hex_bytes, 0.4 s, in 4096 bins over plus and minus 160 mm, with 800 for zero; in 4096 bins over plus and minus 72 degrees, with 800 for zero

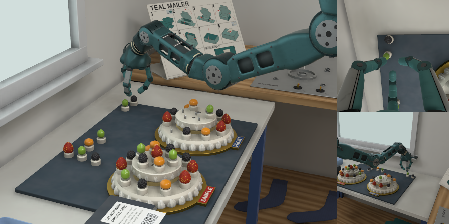R -112 588 1536, -12 98 16, 60 20 -77, 33, tips 0 -25 152, 21 12 152, -21 12 153. Base. Camera 684, 0 40 92, 100 -1 0

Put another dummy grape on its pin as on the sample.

7A37358C58197F17D7C6F800800800800800800800800800800800800
